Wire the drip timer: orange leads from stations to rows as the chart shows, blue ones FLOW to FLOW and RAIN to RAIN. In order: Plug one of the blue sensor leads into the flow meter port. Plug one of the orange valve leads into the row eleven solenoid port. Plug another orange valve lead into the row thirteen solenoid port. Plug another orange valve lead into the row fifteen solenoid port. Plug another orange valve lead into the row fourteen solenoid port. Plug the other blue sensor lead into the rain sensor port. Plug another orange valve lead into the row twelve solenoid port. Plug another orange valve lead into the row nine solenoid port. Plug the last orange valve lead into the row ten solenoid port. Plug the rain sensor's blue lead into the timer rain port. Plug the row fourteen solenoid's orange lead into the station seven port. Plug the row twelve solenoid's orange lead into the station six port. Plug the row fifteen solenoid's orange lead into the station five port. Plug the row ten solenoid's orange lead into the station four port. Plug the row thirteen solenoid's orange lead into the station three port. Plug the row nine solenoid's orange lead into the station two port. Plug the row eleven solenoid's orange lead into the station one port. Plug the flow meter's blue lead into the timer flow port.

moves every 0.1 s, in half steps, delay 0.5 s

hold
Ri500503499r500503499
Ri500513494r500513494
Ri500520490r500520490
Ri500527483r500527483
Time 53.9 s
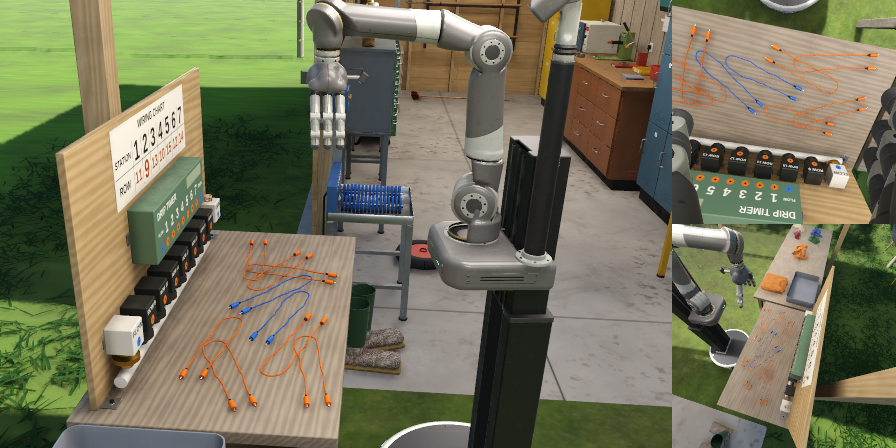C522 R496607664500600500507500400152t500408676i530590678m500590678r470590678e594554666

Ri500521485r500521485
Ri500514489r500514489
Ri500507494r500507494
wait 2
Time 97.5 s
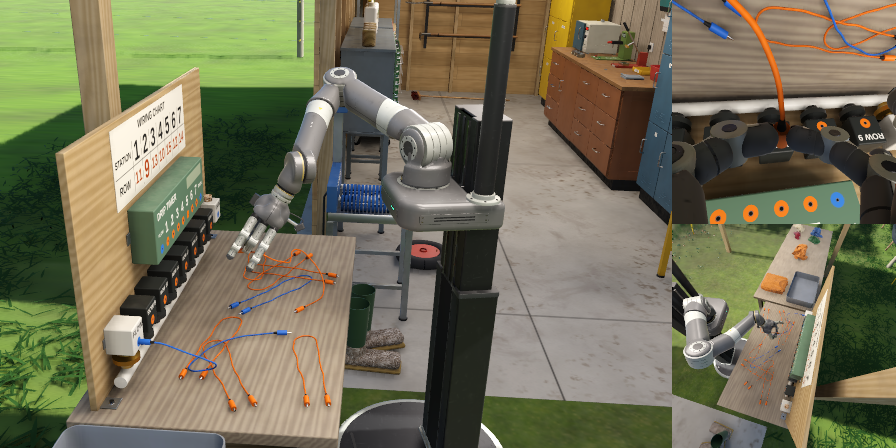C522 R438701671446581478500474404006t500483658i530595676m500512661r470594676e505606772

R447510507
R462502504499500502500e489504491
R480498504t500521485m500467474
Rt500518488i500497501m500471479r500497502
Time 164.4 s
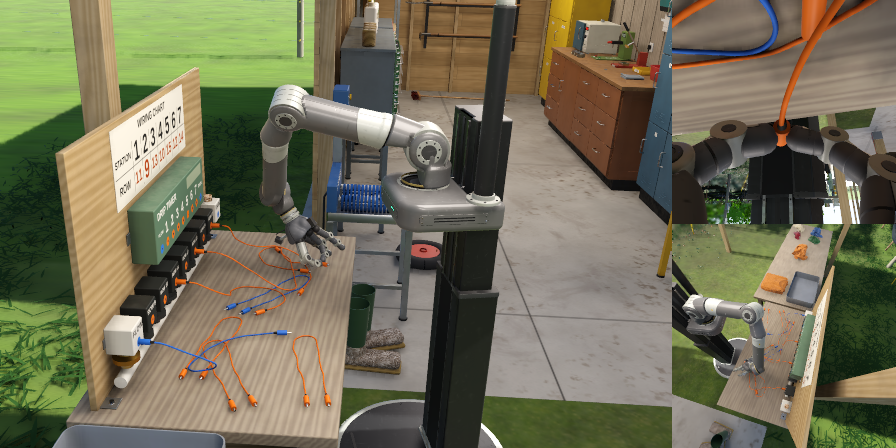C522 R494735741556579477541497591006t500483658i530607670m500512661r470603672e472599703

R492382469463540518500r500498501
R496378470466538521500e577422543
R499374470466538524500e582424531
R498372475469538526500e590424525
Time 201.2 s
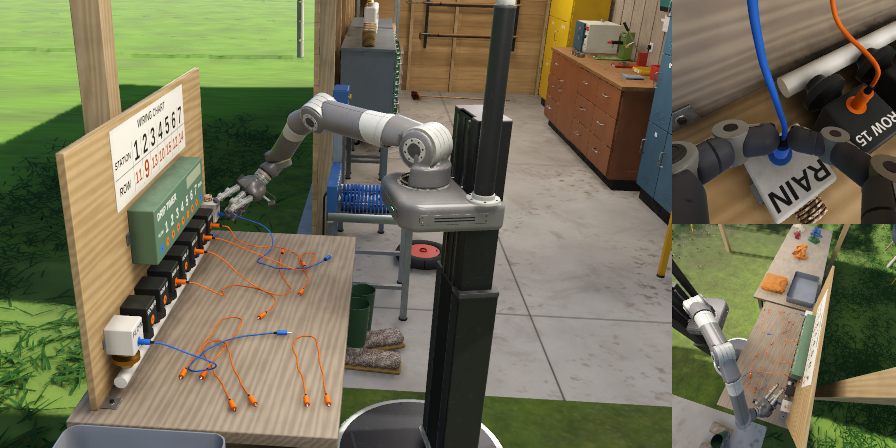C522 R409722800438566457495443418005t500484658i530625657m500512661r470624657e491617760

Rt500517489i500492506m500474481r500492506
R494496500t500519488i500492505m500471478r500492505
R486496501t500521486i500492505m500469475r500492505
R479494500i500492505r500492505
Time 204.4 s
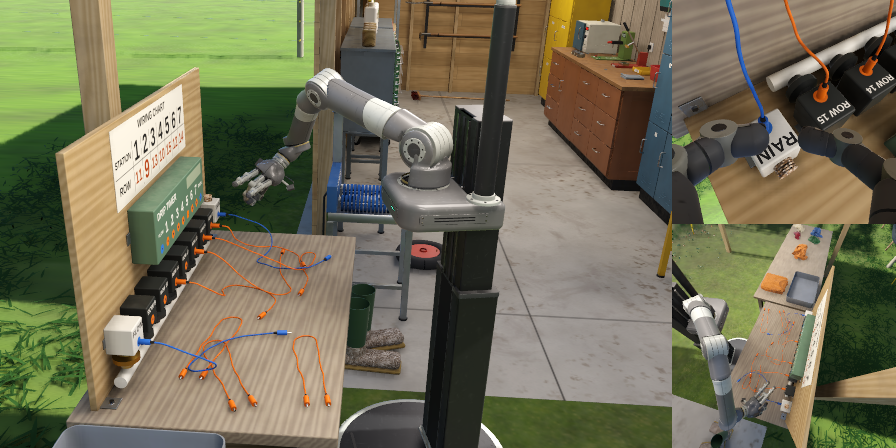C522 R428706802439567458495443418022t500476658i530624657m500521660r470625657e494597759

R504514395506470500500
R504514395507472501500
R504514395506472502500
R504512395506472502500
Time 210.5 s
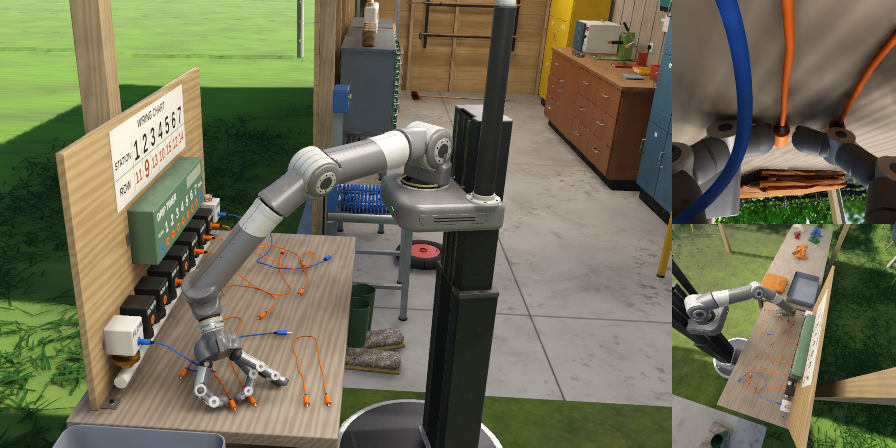C522 R445750575532580450591490541012t500481658i530625657m500516660r470625657e489625637

Rt500510494i500492506m500483490r500493506
Rt500511494i500492506m500482490r500494505
R500498500i500492506m500482489r500497502
R500486500t500512493i500492506m500481488r500498502
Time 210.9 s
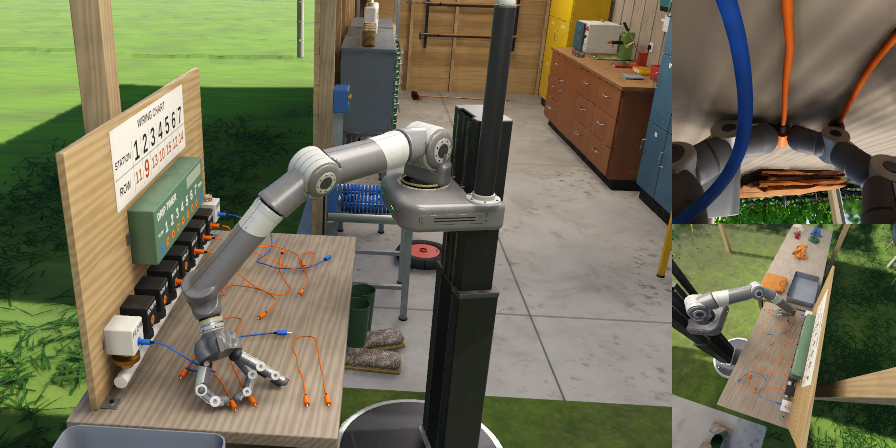C522 R445750575532580450591490541006t500483658i530624657m500513661r470624657e489625637

R499466502500502500500i500492506
R500440506503510497500t500513492i500492505m500480487r500497502
R502420513506518490500t500512493i500492505m500481488r500496503
R502406523509528481500i500492505r500495504
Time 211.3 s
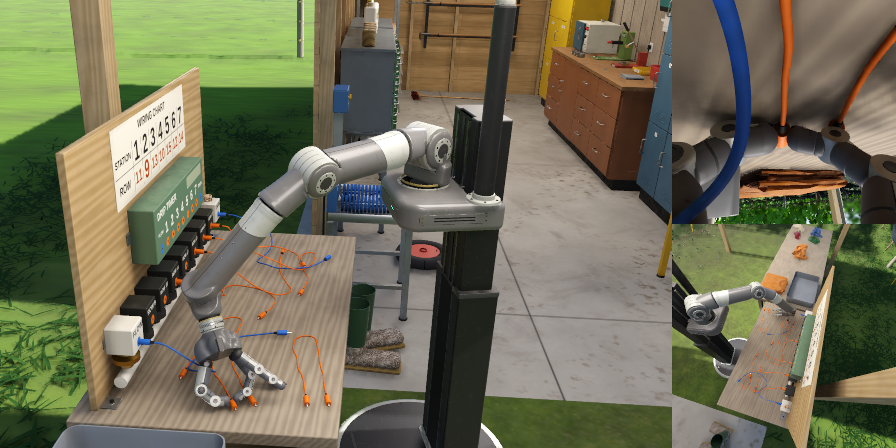C522 R445749575532580450591489541006t500483658i530619661m500512660r470616665e489626637

R501402530512536474500t500514491i500492505m500478485r500495503
R501402533512538471500i500492504m500477485r500499501
R502400534509538468500t500515491m500476484
R504400535505540467500t500516490i500499501r500506496
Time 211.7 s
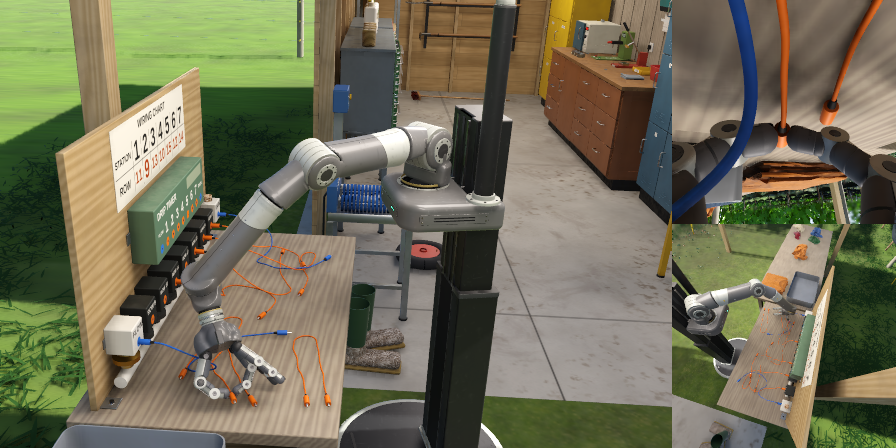C522 R445740576531581449593487536006t500483658i530609669m500512661r470612667e491613636

R502400534503540469500i500502499m500475483
R499400531502538467500t500517489i500503499m500474482r500504497
R496400529498538466500i500502499
R494402529493538468500t500518489m500473481
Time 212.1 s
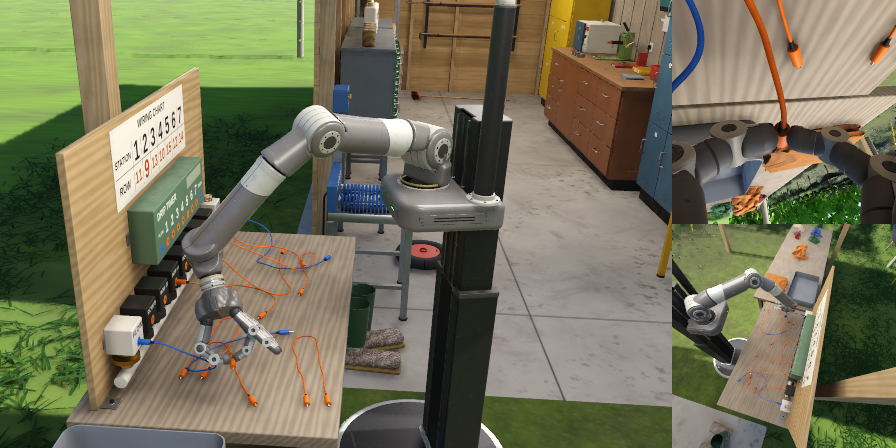C522 R446719582532579447594467508006t500483658i530599674m500512661r470605672e493594641

R492400530491538468500
R493398526488538468500t500518488m500472480e515442550
R493400526486538470500i500499500m500471479
R493402526485538471500t500519487m500470478
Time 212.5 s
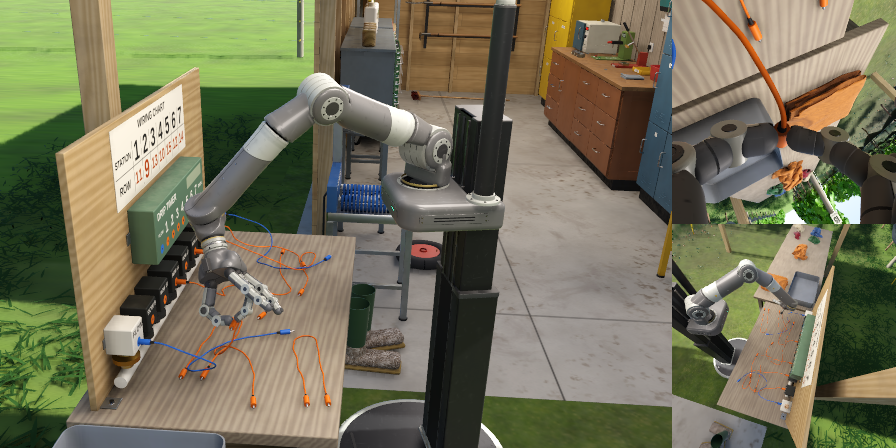C522 R446699588532573440584449483006t500483658i530600674m500512661r470608670e494581648

R495400527481538473500
R495398527477538475500t500520486i500499501m500469477r500503498
R495400527476538476500
R497400524475538481500i500498501m500468476r500502498
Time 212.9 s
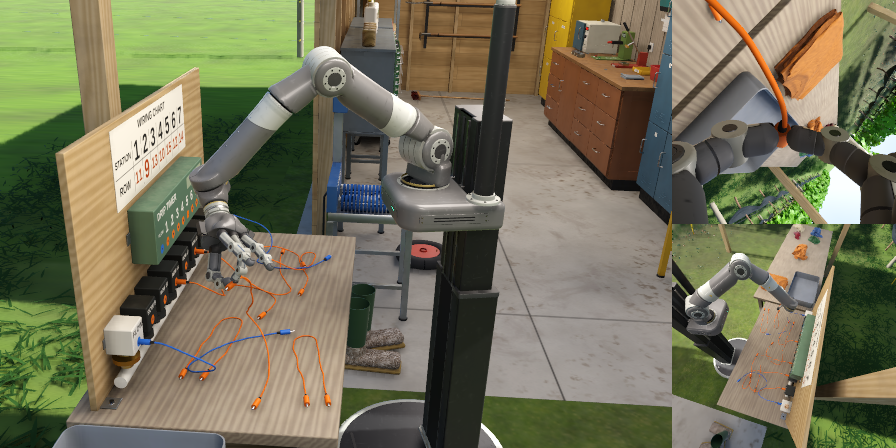C522 R445677594528562426561429464006t500483659i530601673m500512661r470607671e497567659

R499398526473538482500
R501392527475534486500t500521485i500498501m500467474r500501499
R501384530478528492500
R504380532485516495500t500522484i500498501m500466473
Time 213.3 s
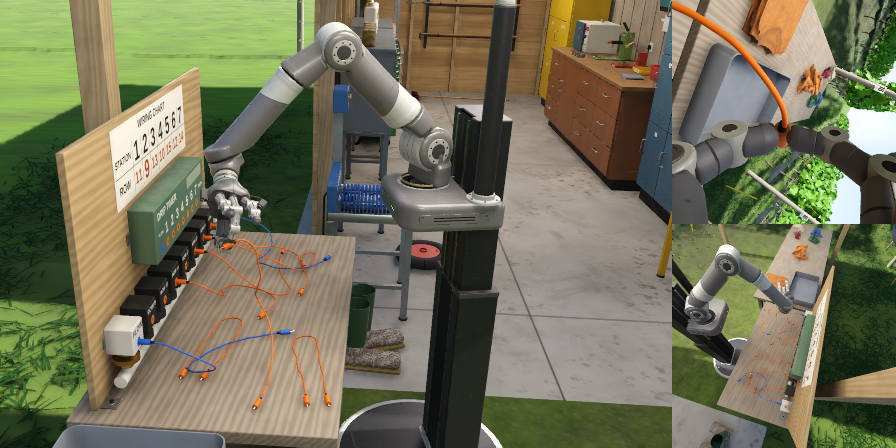C522 R443654599515546413533414460006t500483659i530600674m500512661r470607671e504554671

R508380536
R511384542
R514390551
R521412576i500498501r500504498
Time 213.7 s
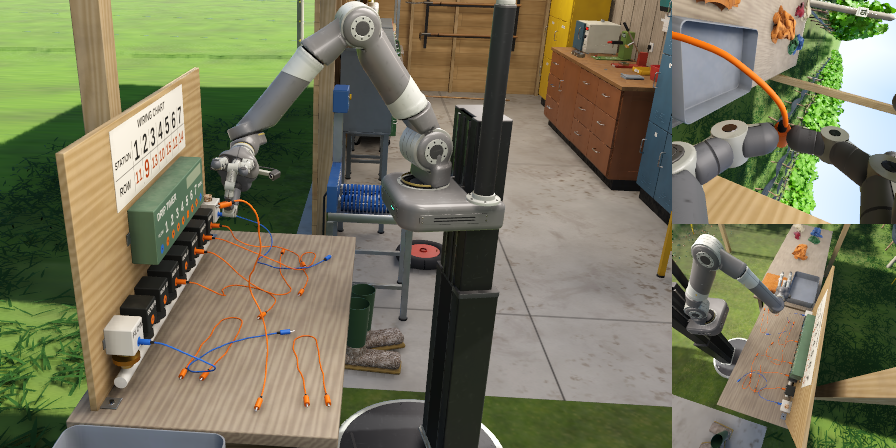C522 R442631605493528404511405471006t500483659i530598675m500512661r470604673e516542682

R527438600
R531464614
R531482620
R533500621r500499500
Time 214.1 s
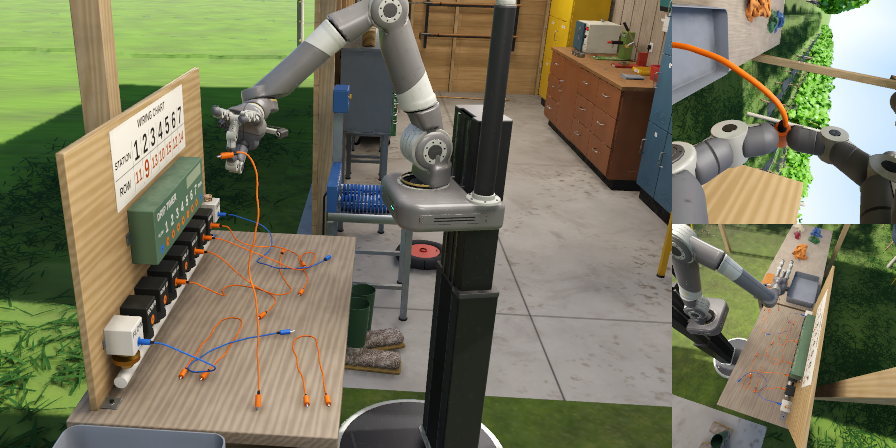C522 R444605613486523404507403476006t500483659i530596676m500512661r470604673e534532690

R534514620
R533528618r500498501
R529540613r500495503
R524550595
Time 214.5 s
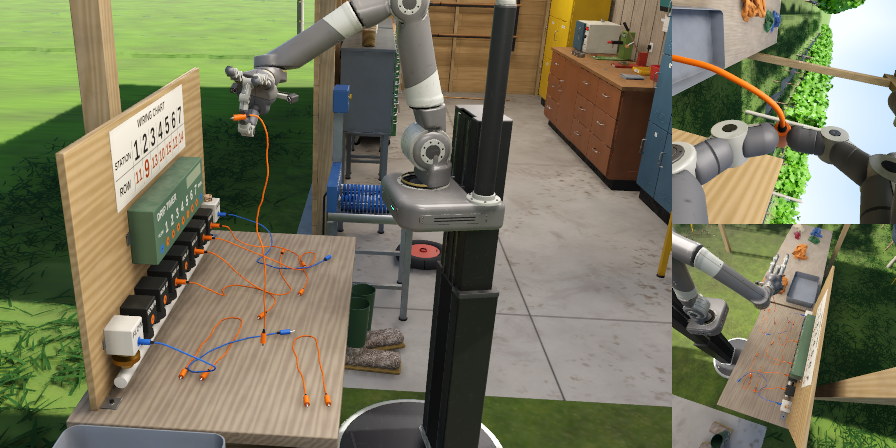C522 R450589637486523404507403476006t500483659i530595676m500512661r470607671e549528698

R518550574501500498500
R513542549
R509530529503500500500
R504518514
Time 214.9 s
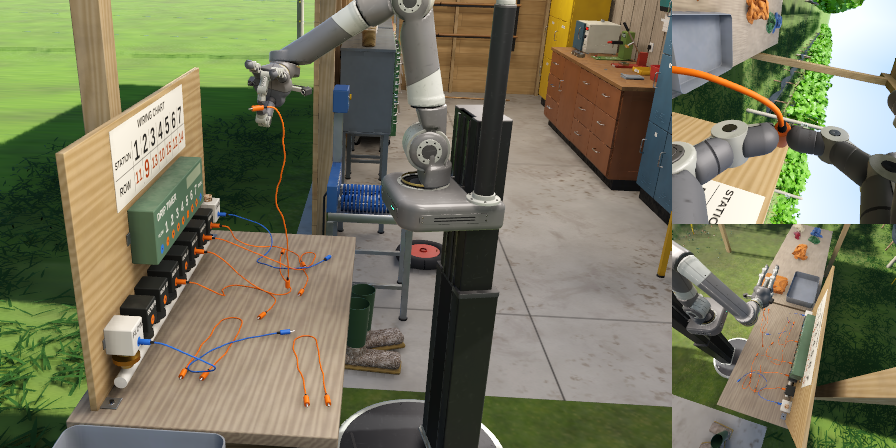C522 R458593663486522404507403476006t500483659i530595676m500512661r470606671e548528702

Rt500520486i500498501m500469477r500498501
Rt500517489i500494502m500474482r500495502
Rt500513491m500478486r500495503
Rt500511493m500482489r500496502
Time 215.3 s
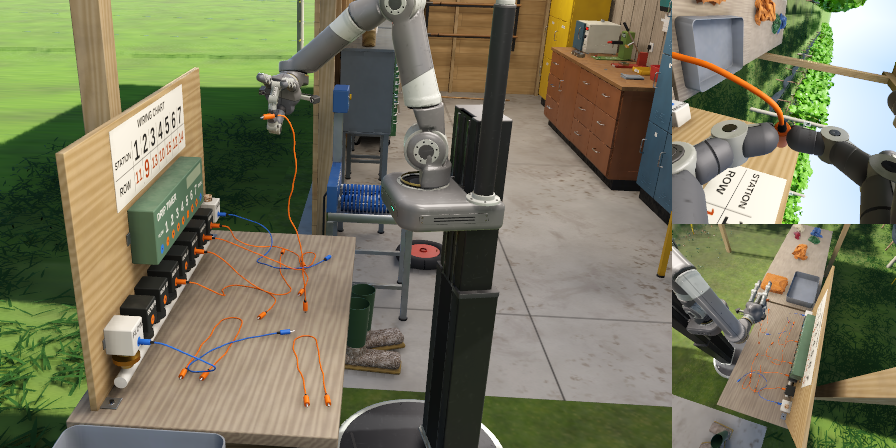C522 R462602677485523404507403476006t500483659i530595676m500512661r470601674e542530704

Ri500501500r500499500
Ri500503499r500502499
Ri500504499r500501499
R500502500
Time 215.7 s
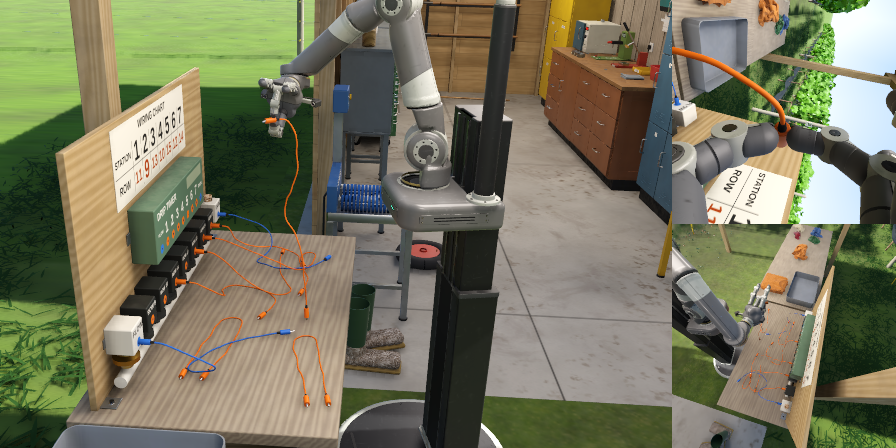C522 R462603678486524404507403475006t500483659i530591678m500512661r470598675e542530704

R500516500502502501500
R500536503506504502500
R498562506510508504500i500500499r500498500e482504493
R496586507512512505500t500512492m500480487
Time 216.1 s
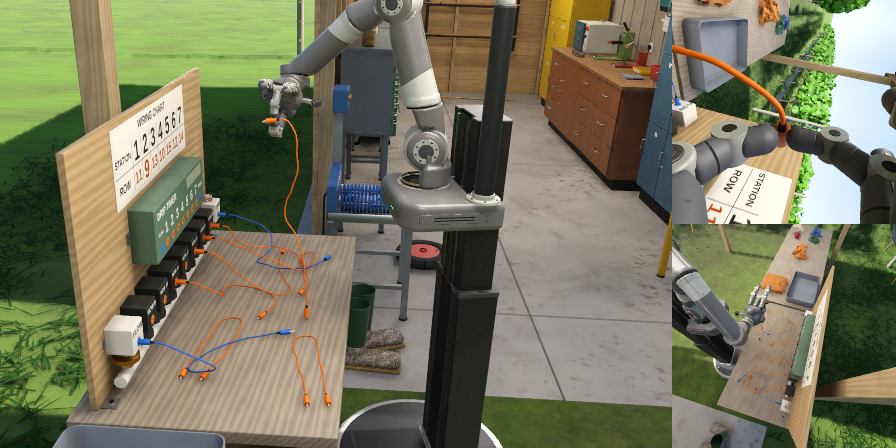C522 R462603678486524404507403475006t500483659i530591678m500512661r470596676e542530704

R495608509515514505500i500501499
R494620513519514506500t500515491m500477485
R493624518522516506500t500517489m500474482
R491624519522516506500t500519488m500471479
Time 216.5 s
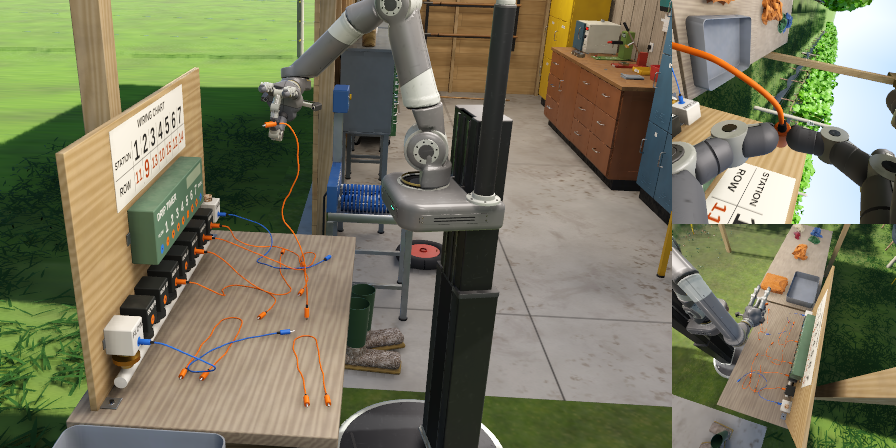C522 R462609679483526405507404472006t500483659i530594677m500512661r470596676e539531704

R487624521522516506500t500521486m500468476e427534490
R479624521522516506500t500522484m500466473
R473624519522516506500m500466472
R467620519523516504500
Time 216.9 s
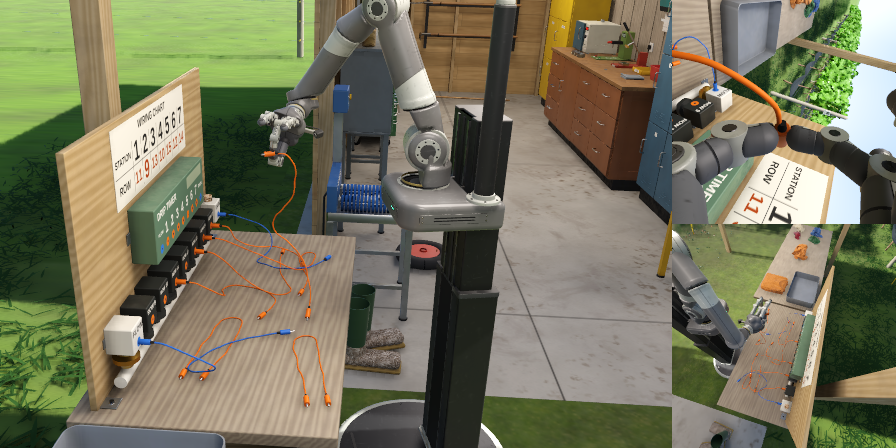C522 R460633681473535410508408461006t500483659i530594676m500512661r470594676e528534703

R462618520523516504500
R456616517522516506500e423570479
R449614516522516506500e427574474
R443610514522516506500e434574475
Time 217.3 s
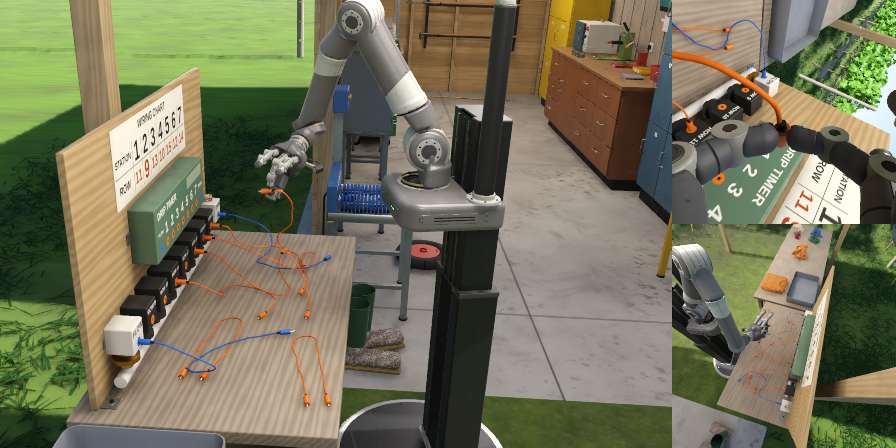C522 R456661686461546420507415447006t500483659i530594676m500512661r470594676e509544702

R436606513522516506500e440576472
R430602511522516506500
R427590505520514504500
R428576504517514504500
